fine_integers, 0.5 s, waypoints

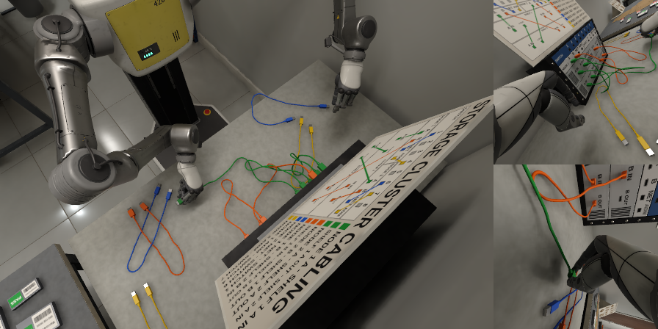R 499 -246 43, 1 -71 -71, 100 2 0, 5, tips 16 35 135, 17 64 137, 7 48 69, -11 45 61. L 623 348 192, 13 -21 -97, -66 71 -25, 11, tips 15 -31 134, 16 -70 135, 7 -47 80, -11 -43 71. Base. Camera 830 -220 941, -29 24 -93, 65 76 -1
49939,-24594,4302,17407,17717,-7212,460,1595,3514,13485,1675,6353,13657,675,4835,6853,-1062,4548,6105,62323,34831,19231,-11179,28578,-3821,1143,1533,-3098,13424,1638,-7019,13545,672,-4703,7990,-1070,-4332,7142,0,0,0

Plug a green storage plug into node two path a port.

54957,-20339,10653,12984,20373,-5307,0,1899,6045,12593,2167,3778,12574,671,4906,6733,-1061,4672,6049,62311,34866,19219,-11177,28575,-3820,1165,1497,-3120,13420,1648,-6979,13614,680,-4713,7930,-1080,-4302,7077,11,2,2
